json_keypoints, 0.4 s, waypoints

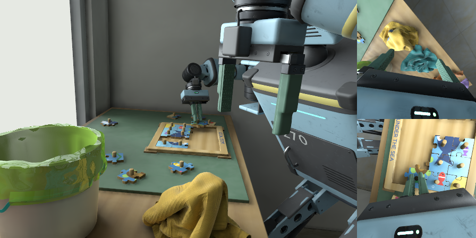R 218 -452 61, 9 52 -85, 99 -16 0, 10. L 507 187 261, 0 0 -100, 0 100 0, 110. Base. Camera 757 473 348, -42 -87 -26, -90 43 4
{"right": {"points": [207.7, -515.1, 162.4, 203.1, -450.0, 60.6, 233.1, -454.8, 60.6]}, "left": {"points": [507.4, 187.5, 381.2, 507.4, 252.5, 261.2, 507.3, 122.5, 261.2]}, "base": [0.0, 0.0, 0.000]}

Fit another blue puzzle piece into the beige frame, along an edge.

{"right": {"points": [207.7, -516.0, 146.5, 208.1, -451.1, 45.1, 228.1, -454.6, 45.0]}, "base": [-0.3, -0.1, 0.000]}
